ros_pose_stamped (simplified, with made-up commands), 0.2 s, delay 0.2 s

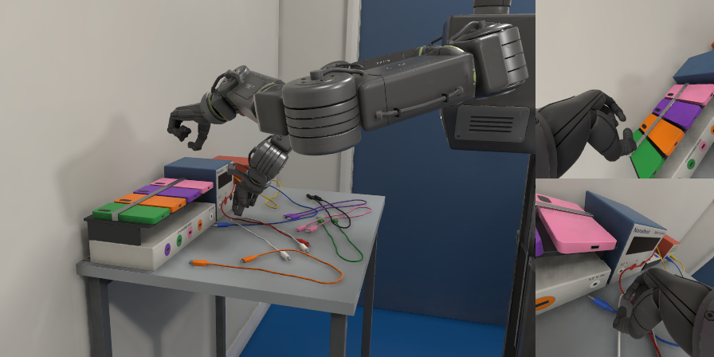R 597 -104 853, 29 11 -95, 46 -88 4, 6, tips 14 26 90, 15 53 91, 5 37 62, -8 34 56, -18 33 50. L 624 127 1068, 40 -14 -91, -86 29 -42, 6, tips 14 -26 90, 15 -52 91, 5 -36 62, -8 -34 56, -18 -33 50. Base. Camera 176 1079 1255, 26 -93 -24, -96 -27 1
right_pose: {position: {x: 0.5970, y: -0.1035, z: 0.8530}, orientation: {x: -0.958, y: -0.239, z: -0.154, w: 0.020}}
right_gripper: {position: 0.0061}
right_thumb: {thumb_x: 0.0142, thumb_y: 0.0263, thumb_z: 0.0904}
right_index: {index_x: 0.0148, index_y: 0.0529, index_z: 0.0914}
right_middle: {middle_x: 0.0051, middle_y: 0.0370, middle_z: 0.0617}
right_ring: {ring_x: -0.0082, ring_y: 0.0341, ring_z: 0.0556}
right_little: {little_x: -0.0179, little_y: 0.0327, little_z: 0.0504}
left_pose: {position: {x: 0.6240, y: 0.1273, z: 1.0682}, orientation: {x: -0.569, y: 0.793, z: -0.177, w: 0.125}}
left_gripper: {position: 0.0061}
left_thumb: {thumb_x: 0.0142, thumb_y: -0.0256, thumb_z: 0.0902}
left_index: {index_x: 0.0150, index_y: -0.0524, index_z: 0.0911}
left_middle: {middle_x: 0.0054, middle_y: -0.0362, middle_z: 0.0623}
left_ring: {ring_x: -0.0082, ring_y: -0.0338, ring_z: 0.0559}
left_little: {little_x: -0.0177, little_y: -0.0326, little_z: 0.0505}
base: {forward: 0.0000, left: 0.0000, turn_left: 0.000}

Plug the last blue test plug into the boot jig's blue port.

right_pose: {position: {x: 0.6041, y: -0.1023, z: 0.8342}, orientation: {x: -0.960, y: -0.235, z: -0.154, w: 0.019}}
right_gripper: {position: 0.0063}
right_thumb: {thumb_x: 0.0139, thumb_y: 0.0260, thumb_z: 0.0904}
right_index: {index_x: 0.0150, index_y: 0.0533, index_z: 0.0914}
right_middle: {middle_x: 0.0053, middle_y: 0.0371, middle_z: 0.0620}
right_ring: {ring_x: -0.0083, ring_y: 0.0343, ring_z: 0.0550}
right_little: {little_x: -0.0178, little_y: 0.0327, little_z: 0.0504}
left_pose: {position: {x: 0.6239, y: 0.1272, z: 1.0682}, orientation: {x: -0.569, y: 0.793, z: -0.176, w: 0.125}}
left_gripper: {position: 0.0064}
left_thumb: {thumb_x: 0.0142, thumb_y: -0.0258, thumb_z: 0.0899}
left_index: {index_x: 0.0149, index_y: -0.0524, index_z: 0.0909}
left_middle: {middle_x: 0.0054, middle_y: -0.0362, middle_z: 0.0629}
left_ring: {ring_x: -0.0083, ring_y: -0.0346, ring_z: 0.0556}
left_little: {little_x: -0.0174, little_y: -0.0326, little_z: 0.0508}
base: {forward: 0.0000, left: 0.0001, turn_left: 0.000}
